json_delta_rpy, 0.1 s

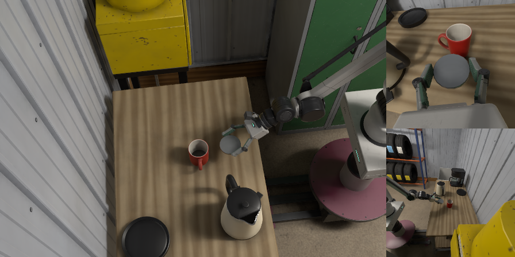R 698 72 105, 82 22 -54, 26 -97 0, 79. Base. Camera 843 861 1793, -1 -46 -89, -99 10 -5

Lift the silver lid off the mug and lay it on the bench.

{"arm": {"position": {"x": -2.5, "y": -0.3, "z": -16.6}, "rotation": {"roll": 0.2, "pitch": 0.2, "yaw": -0.1}, "grip": 0.50}}
